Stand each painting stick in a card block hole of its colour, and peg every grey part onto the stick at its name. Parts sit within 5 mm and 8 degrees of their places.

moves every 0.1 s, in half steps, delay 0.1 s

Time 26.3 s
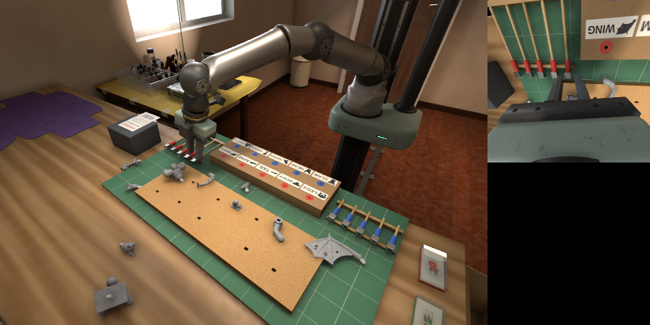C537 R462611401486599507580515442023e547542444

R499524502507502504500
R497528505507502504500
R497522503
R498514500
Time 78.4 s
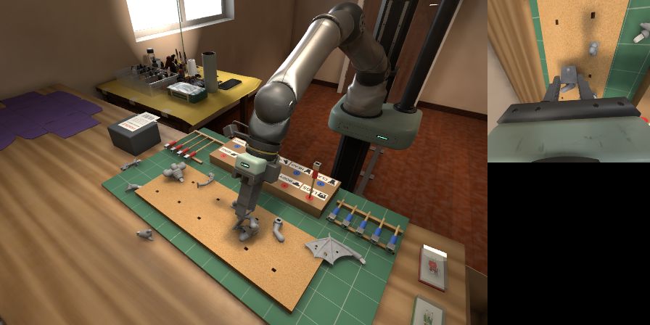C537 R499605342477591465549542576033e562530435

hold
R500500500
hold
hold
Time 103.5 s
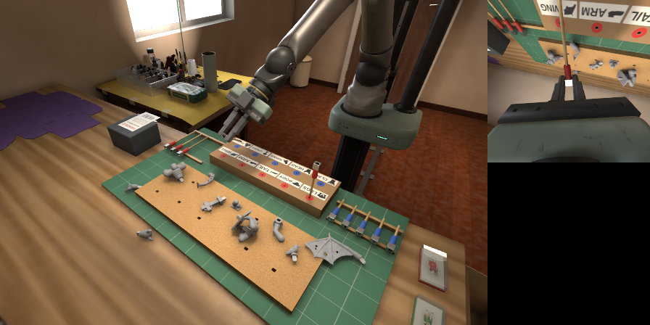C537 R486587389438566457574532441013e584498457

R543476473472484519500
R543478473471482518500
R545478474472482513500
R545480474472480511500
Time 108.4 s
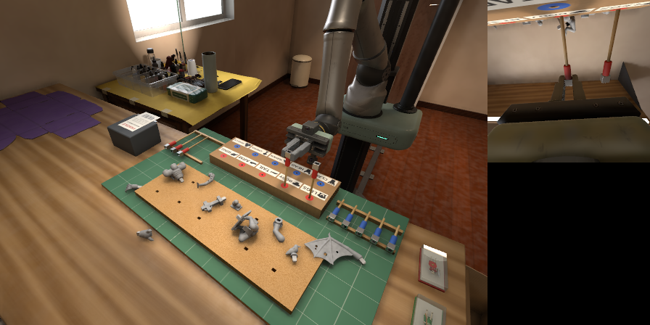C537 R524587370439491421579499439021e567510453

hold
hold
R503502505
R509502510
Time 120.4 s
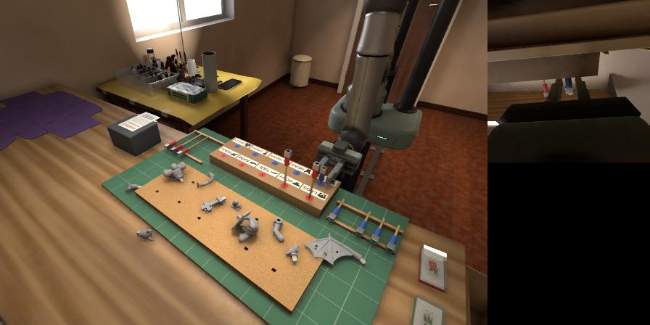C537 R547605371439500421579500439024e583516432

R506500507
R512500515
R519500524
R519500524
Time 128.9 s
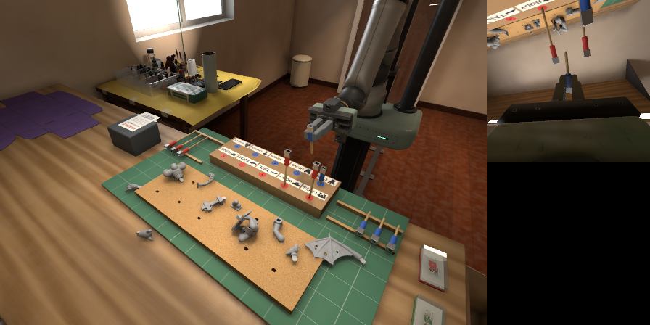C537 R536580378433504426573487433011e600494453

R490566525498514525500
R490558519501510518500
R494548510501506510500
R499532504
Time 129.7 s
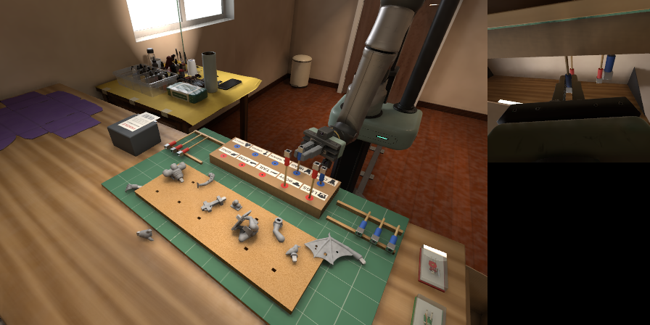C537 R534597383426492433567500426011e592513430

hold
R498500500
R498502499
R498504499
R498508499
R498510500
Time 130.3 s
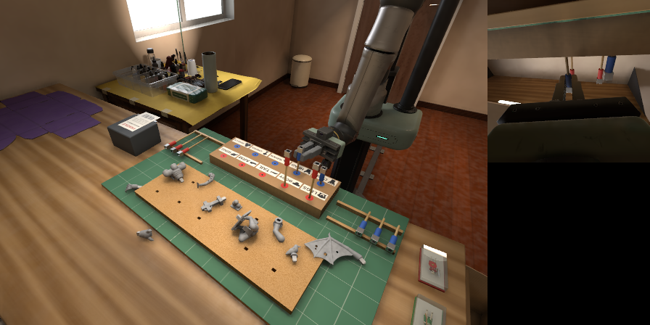C537 R533597383426492433567500426011e592513430

R500512500
R500512500
R500512500
R500510500500498500500
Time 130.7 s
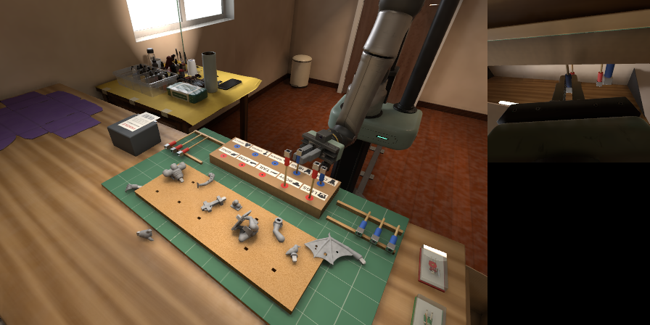C537 R533600383426492433567500426011e591516428

R500510500
R500512500
R500512500
R500512500
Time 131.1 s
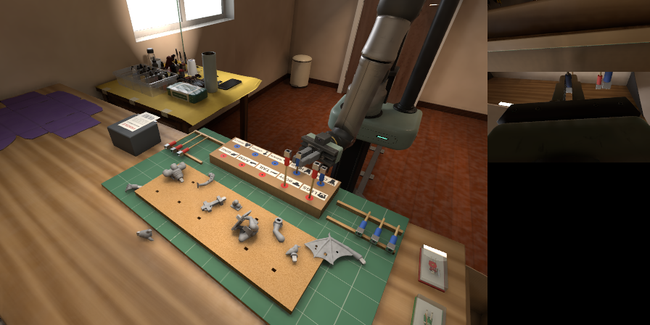C537 R533602383427492432568500427011e590518427

R500510500
R500510500
R500508500
hold
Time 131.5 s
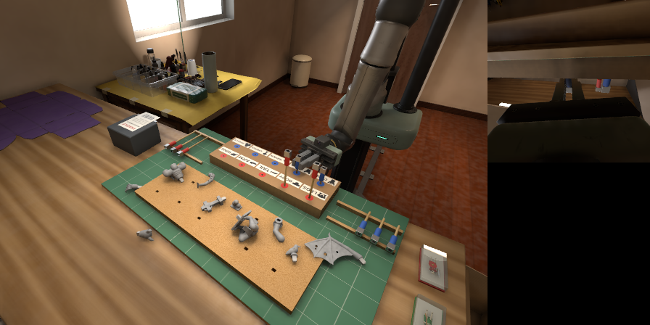C537 R533604383427492432568500427011e589520425

hold
R500500500500500500514
hold
hold
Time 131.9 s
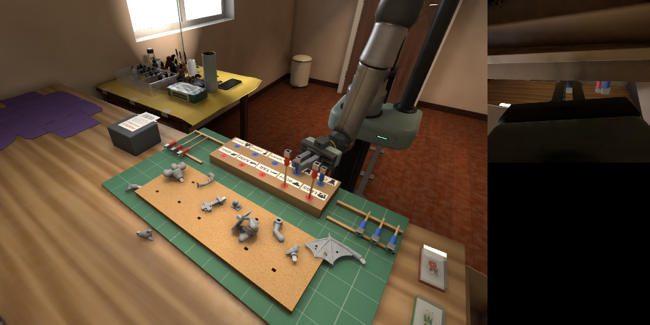C537 R533605383427492432568500427024e589520425

R503500503
R508500506
R516502513
R524502521
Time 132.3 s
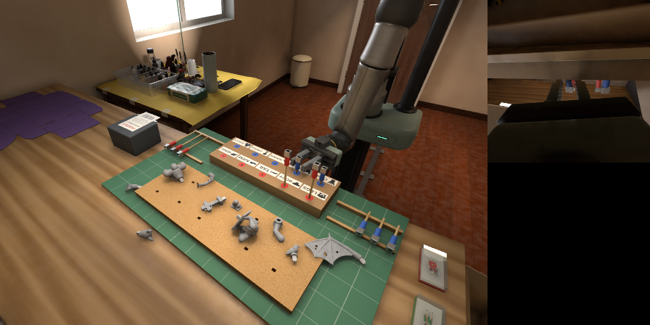C537 R534605383427492432568500427025e589520425

R522502521
R516502515
R508502508
hold
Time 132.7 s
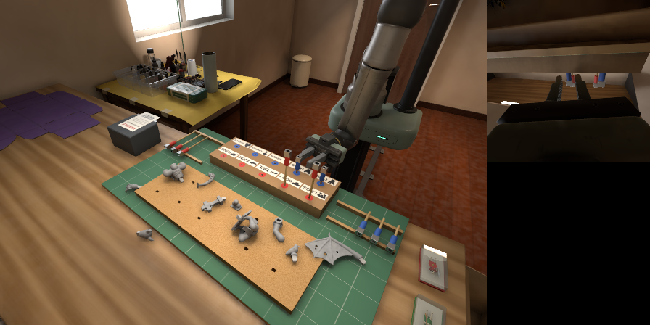C537 R538605387427492432568500427025e590520424

hold
R506496499503500495500
R512490497505498488500
R519480495507496480500
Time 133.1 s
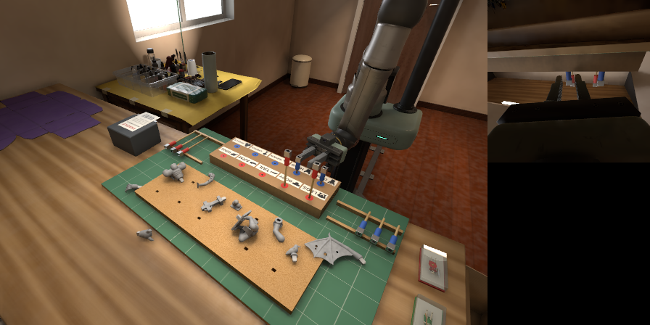C537 R539605387427493432568500427025e591519425

R527476491509494471500
R532474488513492468500
R531478484513492468500
R530480480514492466500
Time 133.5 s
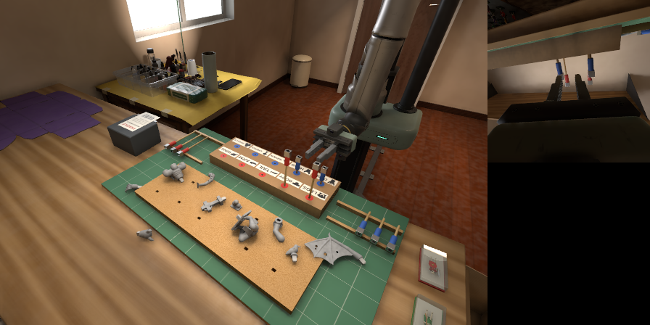C537 R544600386430512429570491429025e596504438

R529482476516490467500
R529484474517488469500
R526490471519488468500
R525492467521490470500
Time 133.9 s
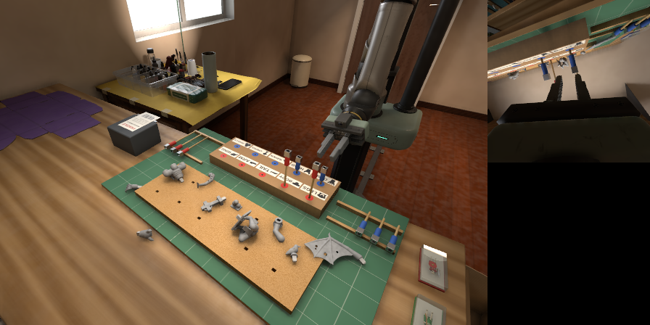C537 R551597380441536427572481433025e602493455

R525496467524490471500
R522500465524488473500
R518502465525488475500
R517504463527488477500
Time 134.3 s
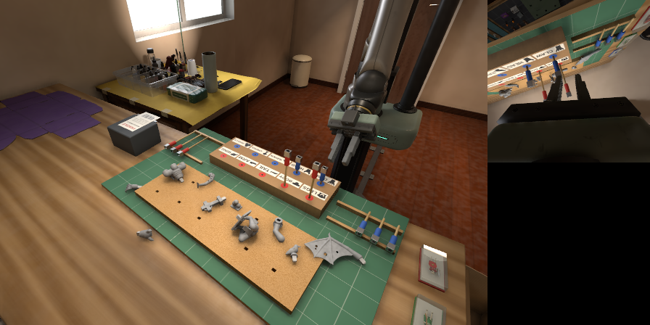C537 R556595373457559431572476435025e605489463

R519508462530488478500
R517510461530490480500
R514512459532490480500
R514516457532490481500
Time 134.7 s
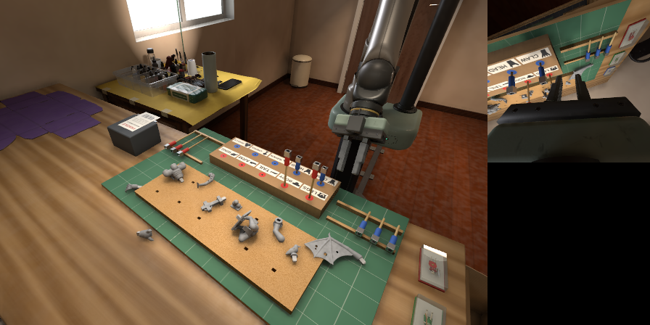C537 R560597364474578443574478436025e604491459

R510518456533490483500
R511520452533490485500
R508522450534492487500
R509526446535494491500
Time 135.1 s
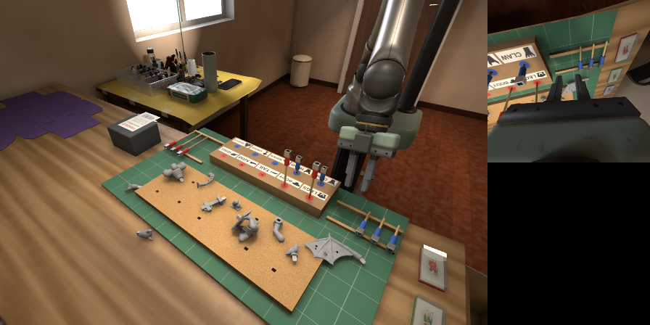C537 R562600354489592463576484437025e601498446

R506530443533494494500
R504534450528496495500
R500536461520498497500
R500528475510498499500
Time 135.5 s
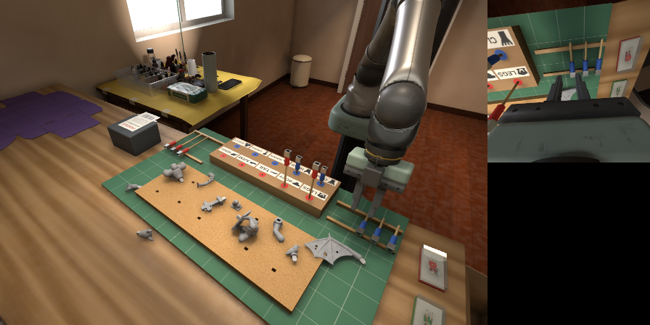C537 R563607343496599487578495438025e598514427

R499518490
R500506498500500500500
hold
hold
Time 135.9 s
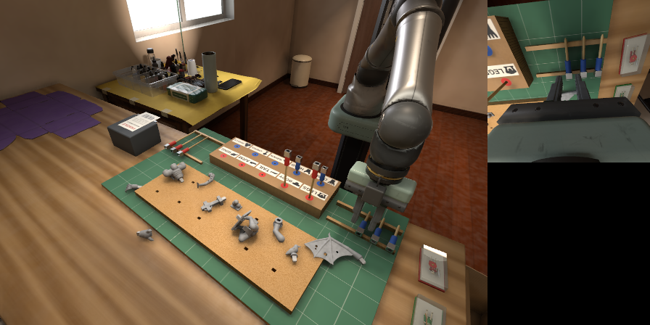C537 R563611339496600492579498438025e597520422

hold
R500508500500500502500
R500516498
R499524496502500501500
R499528496503500503500
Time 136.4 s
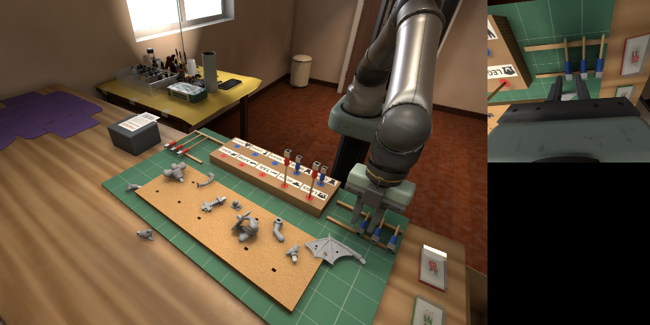C537 R563613339496600492579499438025e597521422

R500524498
R500512500
hold
R500502500
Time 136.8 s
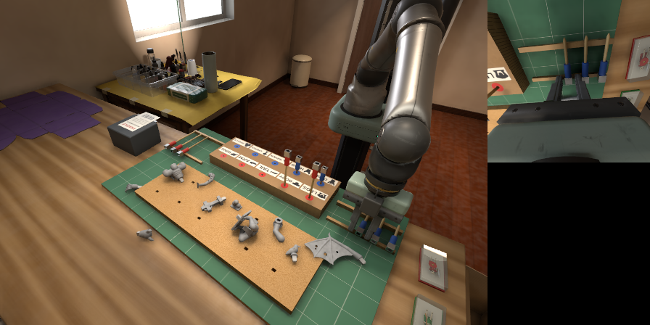C537 R563617339494600493579501438025e598523420

hold
R500502500500500500475
hold
R502500500
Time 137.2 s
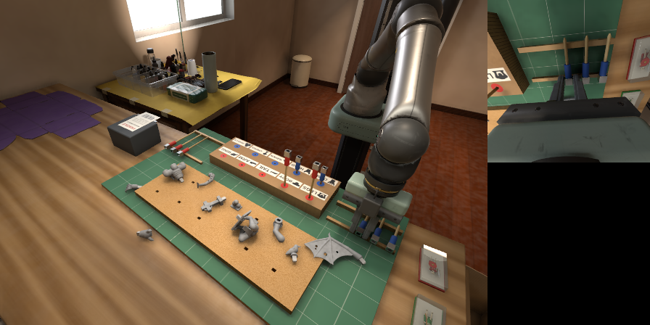C537 R563618339494600493579501438013e597523420

hold
hold
hold
R498492500
R499482502
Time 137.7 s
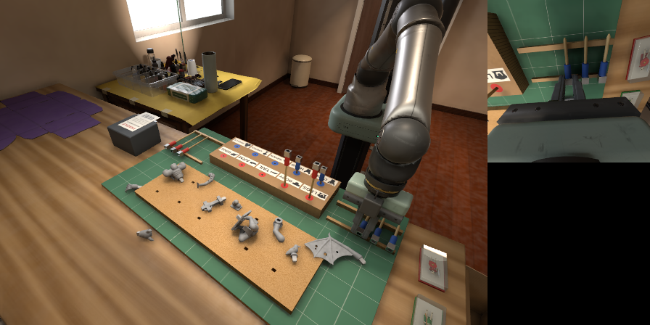C537 R563618339494600494579501438013e598523420

R498468509496500501500
R495454520493502504500
R489444538484502508500
R485444553476502512500
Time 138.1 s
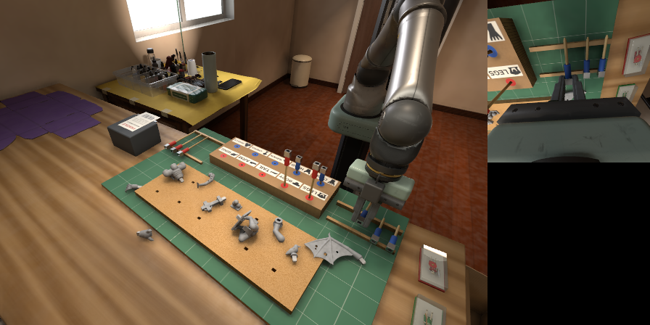C537 R562609342492599489578500438013e599518424

R479448563473502515500
R479456563469502516500
R478464559467504517500
R477466555469504516500
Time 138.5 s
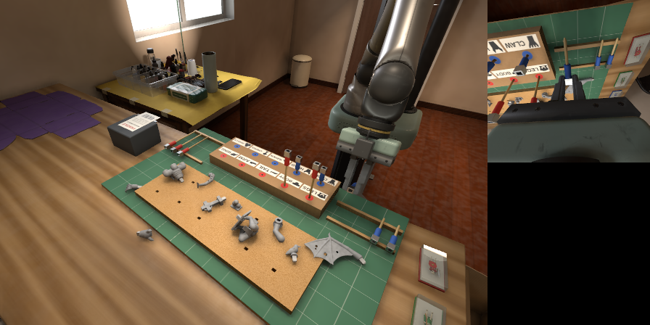C537 R558599355480592467578494437013e603500442

R476468551469502518500
R475470548468502519500
R474472546468502519500
R472474544468504520500
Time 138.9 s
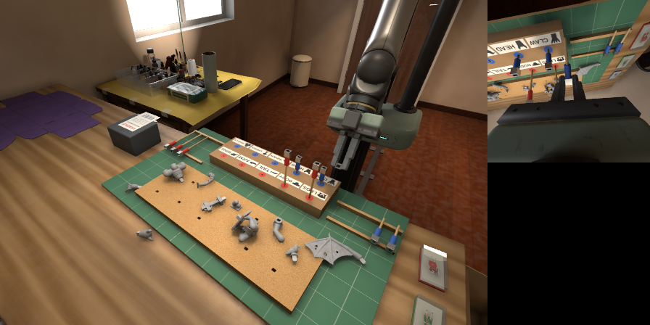C537 R553592367468578447577490437013e607491458

R472476542470504520500
R471478540470504520500
R467482539470504522500
R464484538470504522500
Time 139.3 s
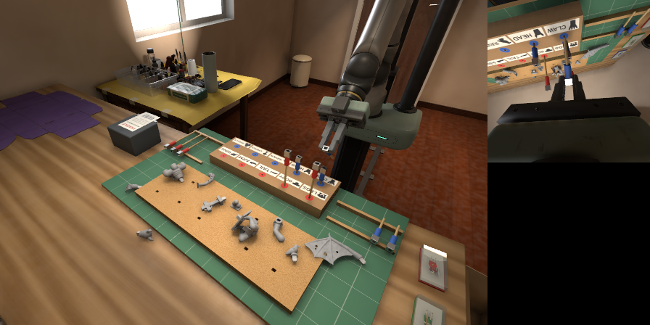C537 R546587376455558432577487438013e609487467

R462486536471504524500
R460490537471504526500
R457494534471504526500
R453496533474504527500
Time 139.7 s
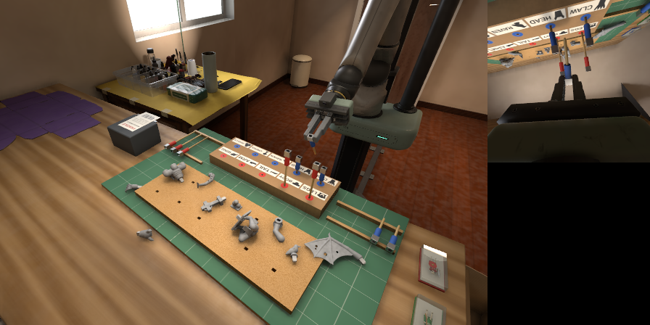C537 R538584385444533424578488438013e606488465

R450500531476504529500
R448504530477502531500
R448512523479500530500
R451520517482500527500
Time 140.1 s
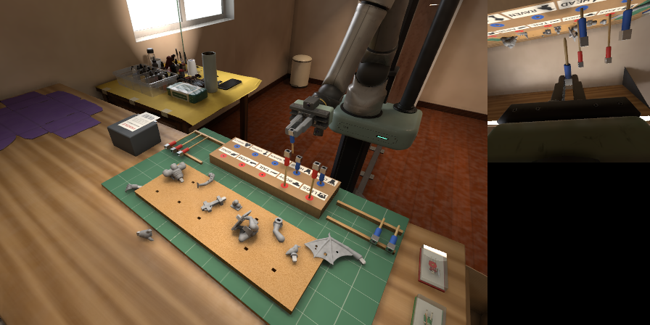C537 R527585391439506421579495439013e596496453

R464526511486500520500
R479528507491500513500
R490522502
R498516499
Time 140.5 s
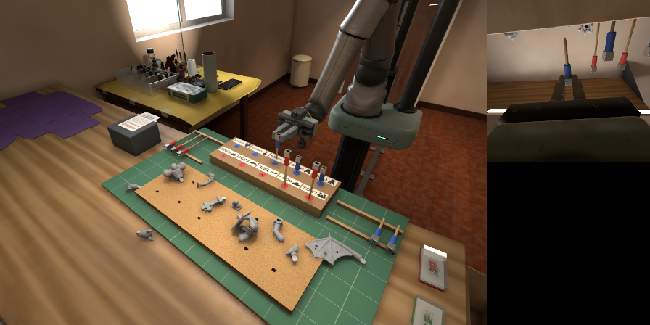C537 R520591394439492421579500439013e584508440

R500508500
hold
hold
hold
R500500500
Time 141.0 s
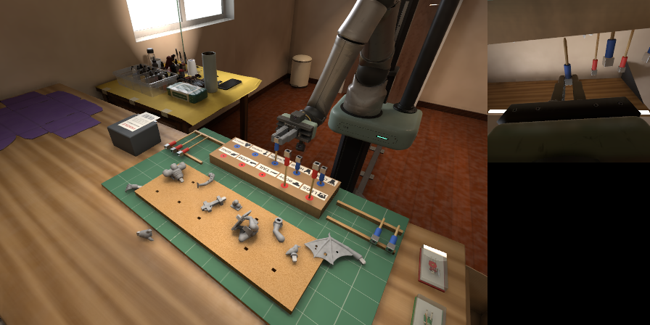C537 R520592394439492421579500439013e582511438

R500502498500500502500
R500506498
R500510498
R500512500
R500512500
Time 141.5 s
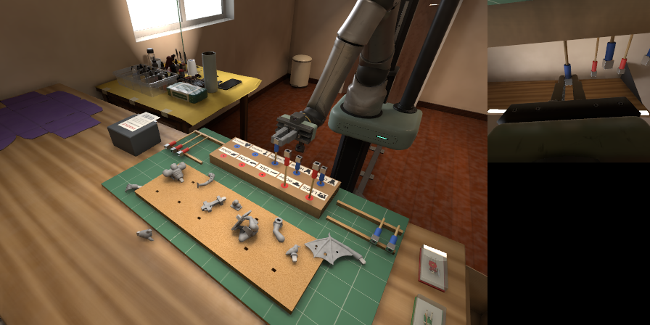C537 R520593393439491421579501439013e582512437

R500510500
R500510500
R500512500
R500512500
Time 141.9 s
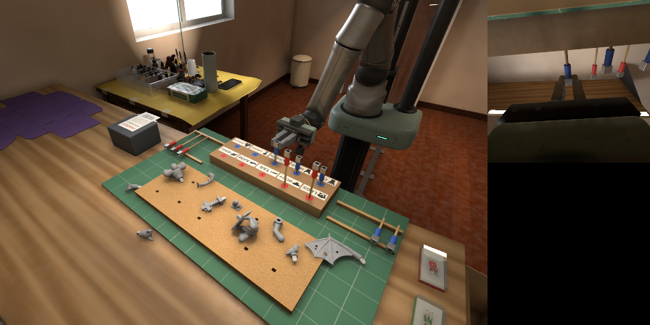C537 R520596393439491421579501439013e580514436

R500512500
R500510500
R500512500500498500500
R500512500
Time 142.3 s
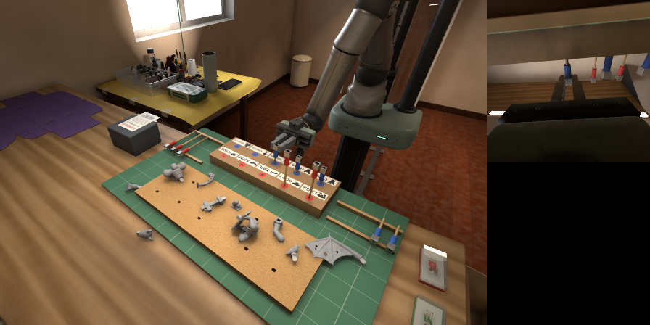C537 R520598393439491421579501439013e579516434

R500510500
hold
hold
hold
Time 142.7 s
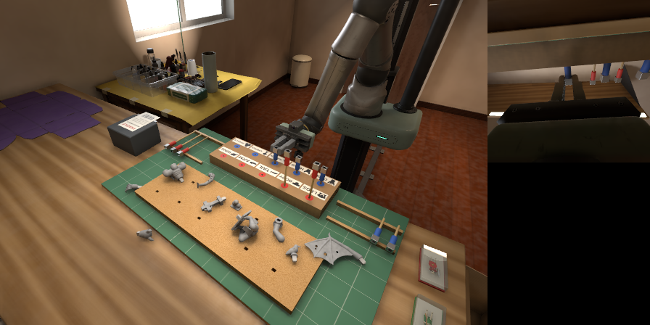C537 R520600393440491421580501439013e578518433

hold
R500500500500500500512
hold
hold
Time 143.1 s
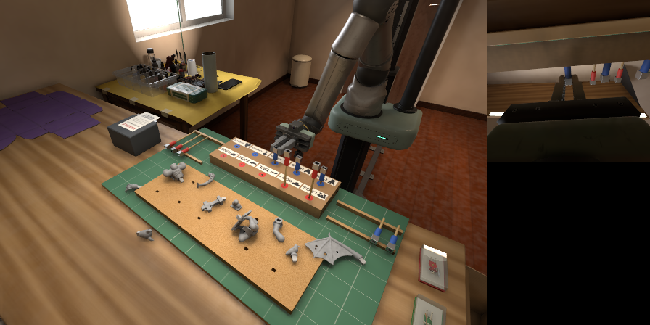C537 R520600393440491421580501439024e578518433

hold
hold
R503502503
R506502509
